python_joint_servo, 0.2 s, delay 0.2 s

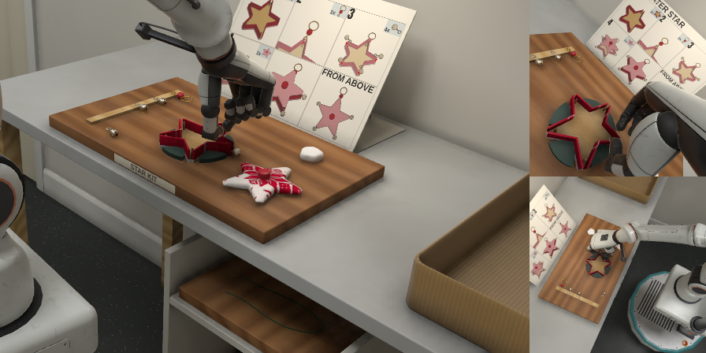R joints -5 0 125 18 24 -40, 574 103 63, 0 0 -100, 94 33 0, 5, tips 24 47 155, 25 86 157, 9 61 104, -14 57 92, -31 56 83. Torso joints 361. Camera -249 -832 656, 62 62 -47, 73 -67 8
arm.servo_j([-0.096, -0.005, 2.180, 0.316, 0.424, -0.702])
arm.gripper.move(0.005)
arm.move_thumb(0.024, 0.047, 0.155)
arm.move_index(0.025, 0.086, 0.157)
arm.move_middle(0.009, 0.061, 0.104)
arm.move_ring(-0.014, 0.057, 0.092)
arm.move_little(-0.031, 0.056, 0.083)
torso.move(0.361)

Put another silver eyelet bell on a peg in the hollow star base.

arm.servo_j([-0.286, -0.081, 2.248, -0.220, 0.419, 0.069])
arm.move_middle(0.009, 0.062, 0.106)
arm.move_ring(-0.014, 0.057, 0.093)
arm.move_little(-0.030, 0.056, 0.084)
